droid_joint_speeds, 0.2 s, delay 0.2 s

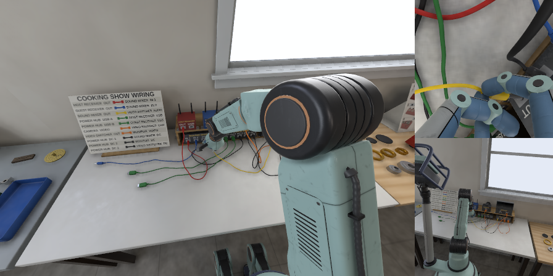R joints -12 22 103 -15 26 26, 542 100 27, 34 -1 -94, 94 -3 34, 14, tips 0 28 99, 8 1 130, -8 1 130. Torso joints 164. Base. Head -8 45. Camera 61 199 596, 70 -10 -71, -14 -99 0

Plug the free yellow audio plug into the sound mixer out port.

[0.01, 0.03, -0.07, 0.02, 0.03, -0.03, 1.00, 0.000, 0.000, 0.000, 0.000, 0.000, 0.000, 0.000, 0.000, 0.000, 0.000, 0.000, 0.000, 0.00, 0.00, 0.00]
